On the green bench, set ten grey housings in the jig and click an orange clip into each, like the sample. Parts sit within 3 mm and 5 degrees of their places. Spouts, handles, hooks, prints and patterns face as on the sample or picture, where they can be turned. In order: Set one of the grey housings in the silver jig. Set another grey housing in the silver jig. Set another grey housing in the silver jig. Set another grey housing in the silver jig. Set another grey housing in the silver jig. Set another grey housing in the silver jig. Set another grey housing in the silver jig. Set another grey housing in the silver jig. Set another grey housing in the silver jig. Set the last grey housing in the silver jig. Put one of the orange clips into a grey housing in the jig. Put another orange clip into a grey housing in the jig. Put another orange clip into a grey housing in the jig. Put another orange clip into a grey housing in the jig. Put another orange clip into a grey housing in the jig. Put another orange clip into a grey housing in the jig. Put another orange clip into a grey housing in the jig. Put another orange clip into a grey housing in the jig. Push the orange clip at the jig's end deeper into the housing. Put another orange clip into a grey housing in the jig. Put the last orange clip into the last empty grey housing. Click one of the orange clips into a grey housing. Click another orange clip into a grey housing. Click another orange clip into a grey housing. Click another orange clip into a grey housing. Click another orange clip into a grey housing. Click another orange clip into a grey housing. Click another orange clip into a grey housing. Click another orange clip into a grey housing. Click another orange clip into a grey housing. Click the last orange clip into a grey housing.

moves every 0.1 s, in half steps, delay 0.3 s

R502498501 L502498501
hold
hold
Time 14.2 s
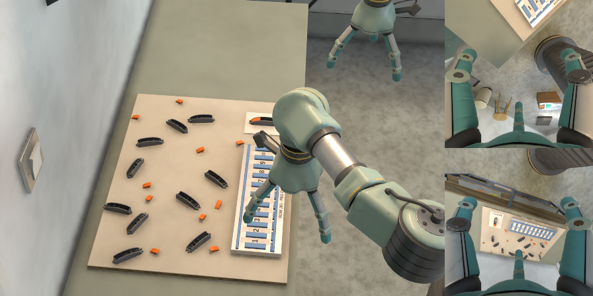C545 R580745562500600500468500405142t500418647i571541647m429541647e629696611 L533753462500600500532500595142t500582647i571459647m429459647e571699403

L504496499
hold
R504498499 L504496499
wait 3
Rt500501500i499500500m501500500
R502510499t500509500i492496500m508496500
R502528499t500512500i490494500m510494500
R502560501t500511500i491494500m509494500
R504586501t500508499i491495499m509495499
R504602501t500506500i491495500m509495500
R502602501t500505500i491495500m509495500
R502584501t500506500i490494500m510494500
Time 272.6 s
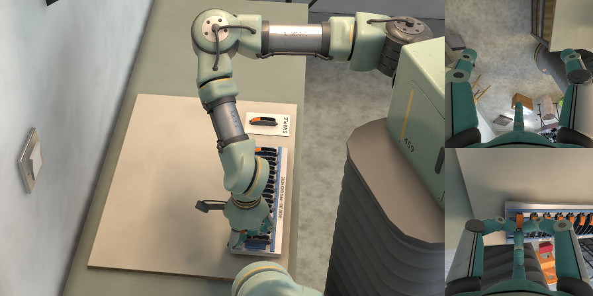C545 R515810492502598518552484584009t500487633i512508633m491505631e499712539 L515753377500600500469500595142t500582647i571459647m429459647e581699353

R502498501
hold
hold
hold
R501500502502500499500
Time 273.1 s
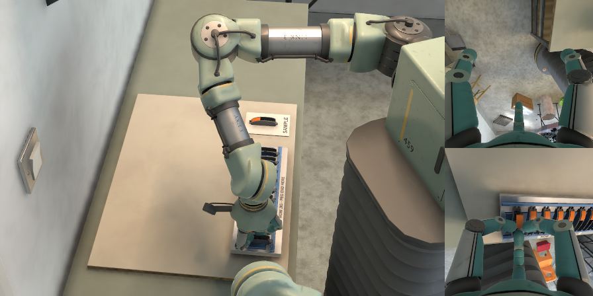C545 R517811493503598521552481584009t500487633i512508633m491505631e499713537 L515753377500600500469500595142t500582647i571459647m429459647e581699353

R502502499504502499500
R502504499
R502504499
R502504499
R500504500494500502500i499497499
R501504504484500502500
R502504508474500503500
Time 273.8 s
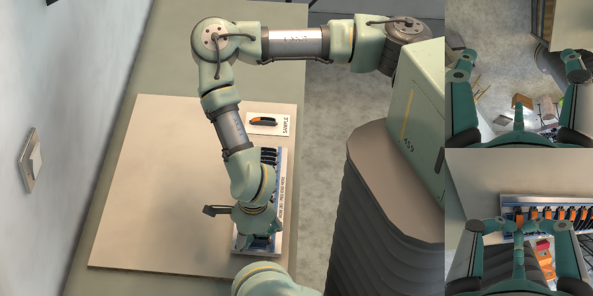C545 R517811493504597522552479583009t500487633i512508633m491505631e499714535 L515753377500600500469500595142t500582647i571459647m429459647e581699353

R503502510470500504500
R503500510472500503500
R502498506482500501500
hold
R502498499
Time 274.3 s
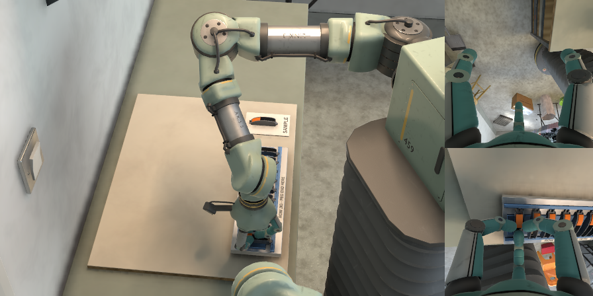C545 R517813493502599510552490585009t500487633i512508633m491505631e499716543 L515753377500600500469500595142t500582647i571459647m429459647e581699353

hold
hold
hold
hold
hold
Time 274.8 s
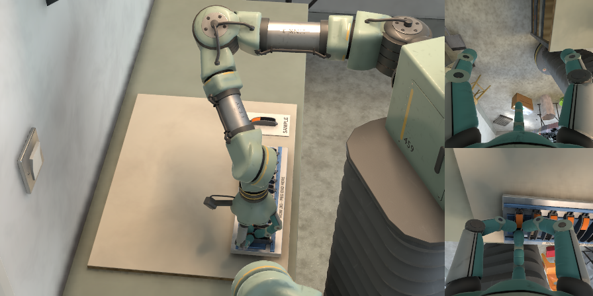C545 R517813493502600502552497585009t500487633i512508633m491505631e500717549 L515753377500600500469500595142t500582647i571459647m429459647e581699353

hold
Rt500501500i499499499
Rt500499500i501500500
Rt500498500i502501500m498501500
R502486501t500496500i503502500m497502500
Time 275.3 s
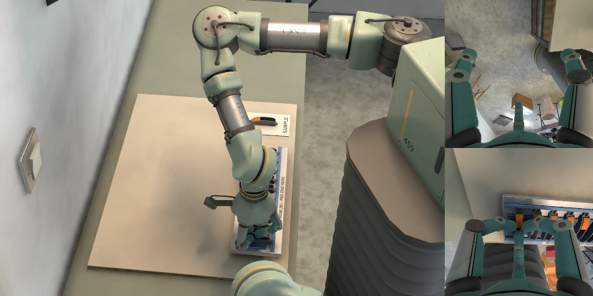C545 R517813493502600502552497585009t500487633i512508633m491505631e500717549 L515753377500600500469500595142t500582647i571459647m429459647e581699353

R501472502499506502500t500492500i507504500m491505501
R499456502499522502500t500492500m491505501
R497450503499544502500e503474520
R495460504501572502500
R492474502499596502500
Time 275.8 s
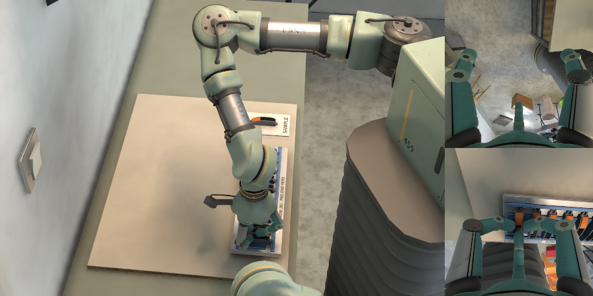C545 R517811493501600502553497585017t500483633i515509633m488507632e500716549 L515753377500600500469500595142t500582647i571459647m429459647e581699353

R492490502499612502500m499501500
R490496503499614502500
R493498504498600501500
R493498504498582501500e505524517
R497498503498552501500e503512510
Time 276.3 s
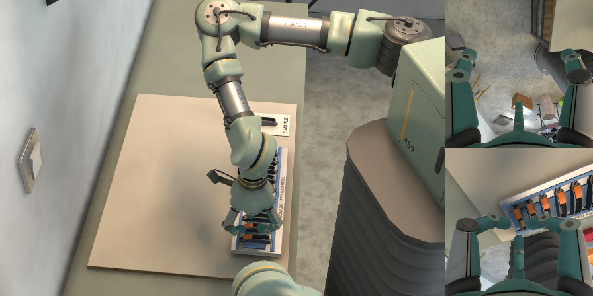C545 R515804493500600501589499545029t500477633i519512633m481511632e501715555 L515753377500600500469500595142t500582647i571459647m429459647e581699353

R501498502500528500500
hold
R502498501500502500500
hold
hold
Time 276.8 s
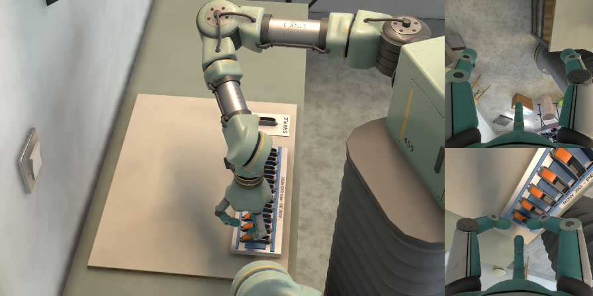C545 R514804494500600500600500491030t500477633i519512633m480512632e502720558 L515753377500600500469500595142t500582647i571459647m429459647e581699353

Rt500503501i500500502m500500502
Rt500517506i503502511m500500510
Rt500535507i496500518m504497518
Rt500547499i493500518m505496519
Rt500543489i492499512
Rt500525489i493498504m505497505
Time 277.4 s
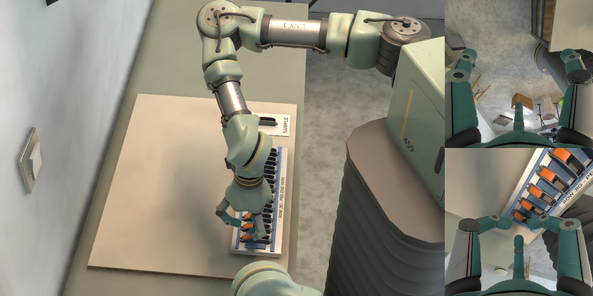C545 R514804494500600500600500490028t500481635i520512636m480512635e502720558 L515753377500600500469500595142t500582647i571459647m429459647e581699353

Rt500510494
Rt500500501i496498498m503498499
Rt500494504i490493490m505497491
Rt500480512i496494477m504498475
Rt500472514i503498461m500501461
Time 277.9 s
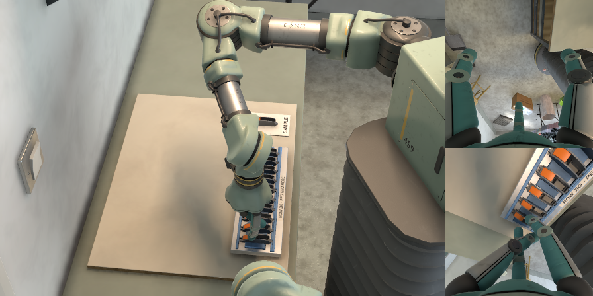C545 R514804494500600500600500490031t500532631i514513655m484509655e502720558 L515753377500600500469500595142t500582647i571459647m429459647e581699353

Rt500478510i511503463m493505463
Rt500483508i507505476
Rt500489505i501503486m499504489
Rt500493503i502502496m498502497
Rt500495502m499501498
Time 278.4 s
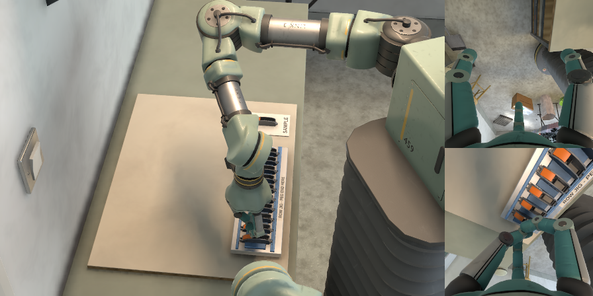C545 R514804494500600500600500490015t500516639i515505623m485505623e502720558 L515753377500600500469500595142t500582647i571459647m429459647e581699353

hold
R501502502
R501506502
R502512501
R502516501
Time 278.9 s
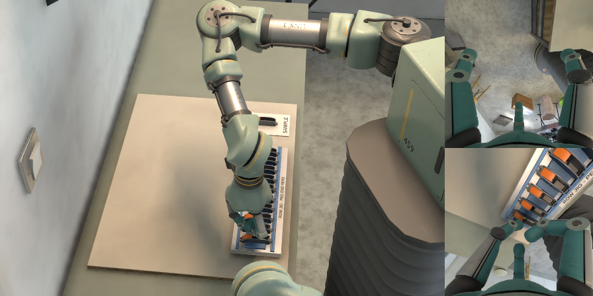C545 R514804494500600500600500490009t500501647i516509609m484510609e502720558 L515753377500600500469500595142t500582647i571459647m429459647e581699353

R502518501
R502516501
R502512499
R502510499
R502514501
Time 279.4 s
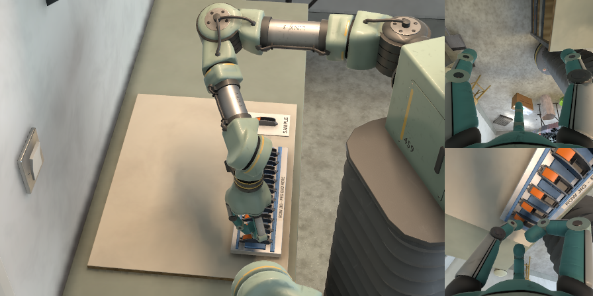C545 R514807494500600500600500490009t500500647i516510609m484510608e502722558 L515753377500600500469500595142t500582647i571459647m429459647e581699353

R502518501
R502518501
R503516503
R505514503500500500500t500497501
Rt500496502
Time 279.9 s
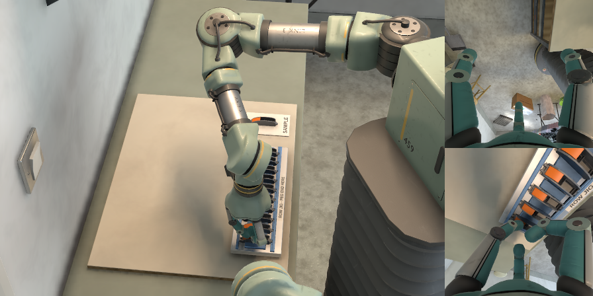C545 R514810493500600500600500490010t500502646i516510609m484510608e502724557 L515753377500600500469500595142t500582647i571459647m429459647e581699353

Rt500495503
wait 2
R509502502
R509494502t500494504
R507488504t500494504
R505484505t500494504
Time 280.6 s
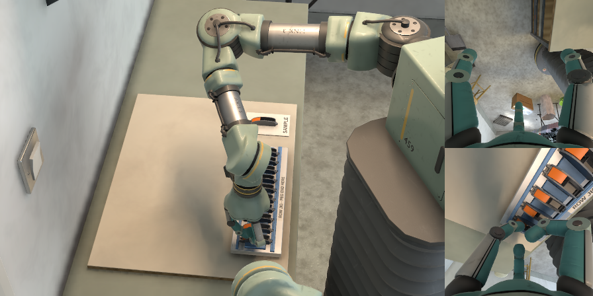C545 R513811493499600500599501490011t500503644i516510609m484510608e502725557 L515753377500600500469500595142t500582647i571459647m429459647e581699353

R504484515t500497502
R504486524t500502499
R504492536
R504496538t500503498
R503502532t500502499
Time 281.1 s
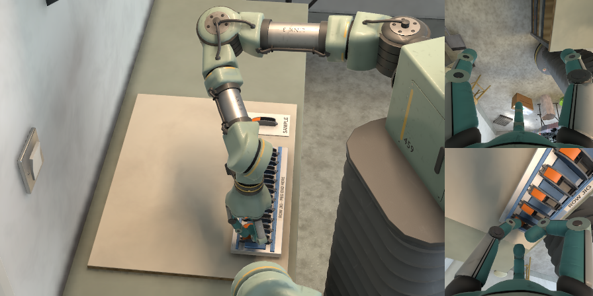C545 R514809494500600500600500490012t500496649i516510609m484510608e502724558 L515753377500600500469500595142t500582647i571459647m429459647e581699353

R501508520
R503514510
R503516503
R502516501
R502516501
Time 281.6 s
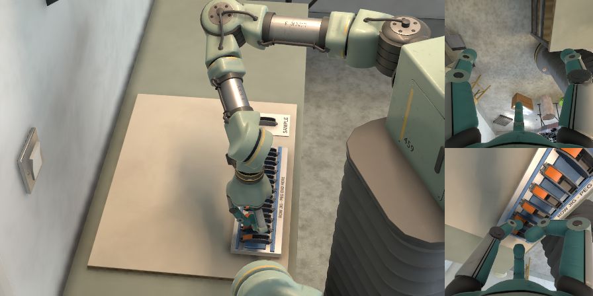C545 R514809501500600500599500490009t500500647i516510609m484510608e504723565 L515753377500600500469500595142t500582647i571459647m429459647e581699353

Rt500498501
Rt500497502
Rt500496503
hold
Rt500495504
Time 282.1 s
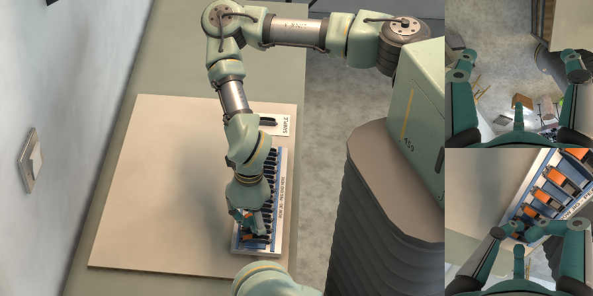C545 R514811501499600500599501490011t500503645i516510609m484510608e504724565 L515753377500600500469500595142t500582647i571459647m429459647e581699353

Rt500494504
R507502502
R507496502t500493504
R507490504t500493504e498486499
R505486505e499486502
R504484514t500498501
R504484522t500503498
R505490534t500504498
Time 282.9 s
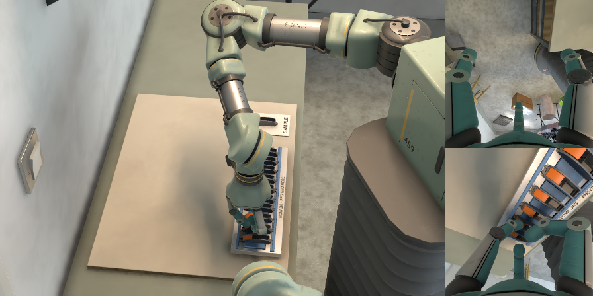C545 R514810501500600500600500490010t500498648i516510609m484510608e504724565 L515753377500600500469500595142t500582647i571459647m429459647e581699353

R506496538
R506502531
R504508522
R503514510
R501518504
